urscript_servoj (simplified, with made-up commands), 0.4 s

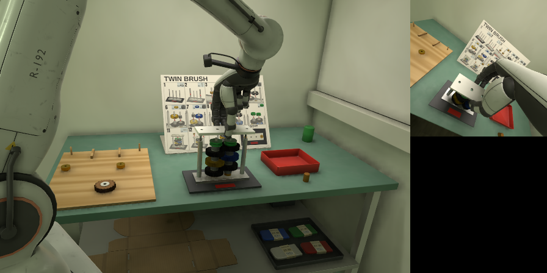R joints 1 17 97 24 61 -96, 646 114 177, 0 0 -100, 54 84 0, 51, tips 21 31 176, 34 102 178, 9 103 178, -14 61 79, -31 60 72. Torso joints 470. Base. Camera 8 -399 459, 69 63 -36, 69 -72 5
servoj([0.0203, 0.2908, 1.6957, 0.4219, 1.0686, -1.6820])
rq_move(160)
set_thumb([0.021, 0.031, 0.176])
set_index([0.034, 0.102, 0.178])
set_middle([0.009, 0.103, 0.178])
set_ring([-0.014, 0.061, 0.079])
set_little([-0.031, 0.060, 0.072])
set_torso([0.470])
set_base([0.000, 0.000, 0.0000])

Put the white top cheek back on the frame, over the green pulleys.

servoj([0.0168, 0.2889, 1.7006, 0.4244, 1.0604, -1.6744])
rq_move(188)
set_thumb([0.022, 0.049, 0.173])
set_index([0.033, 0.093, 0.176])
set_middle([0.008, 0.094, 0.175])
set_ring([-0.014, 0.061, 0.080])
set_little([-0.030, 0.059, 0.072])
set_base([0.000, 0.000, 0.0003])
